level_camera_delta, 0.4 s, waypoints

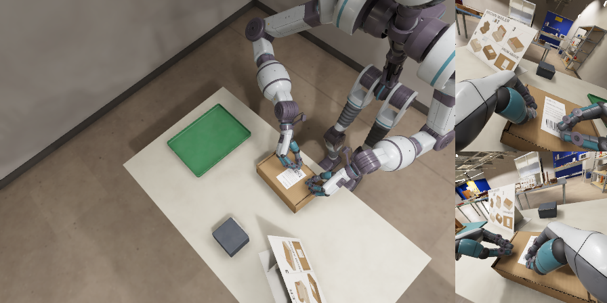R 180 1402 661, 53 70 -49, -72 6 -69, 0, tips 22 51 153, 30 66 154, 6 62 153. L 226 1401 570, -67 66 34, 41 -6 91, 0, tips 21 -49 153, 30 -64 155, 6 -62 153. Base. Camera 2291, -9 88 47, 100 10 0

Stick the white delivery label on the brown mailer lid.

R499484505501500500500t500504499i500498499m500502501 L502486499500500499500t500497499i500503499m500499501 B500500500
